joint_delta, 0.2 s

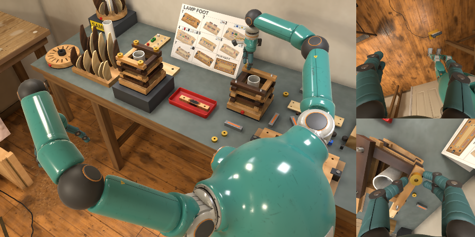R joints 107 72 -97 62 110 -87 43, 557 -435 189, 0 0 -100, 83 -56 0, 30, tips 0 -24 145, 12 23 146, -12 23 147. L joints -7 138 19 77 136 -95 93, 401 457 359, 0 -1 -100, 0 -100 1, 126, tips 0 75 145, 12 -74 147, -12 -74 147. Torso joints 473. Base. Camera -316 449 1112, 60 -34 -73, -53 -84 -5

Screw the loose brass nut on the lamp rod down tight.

R488502523501487491222501t500500500i500500500m500500500 L502499500501499499501500 B500500500
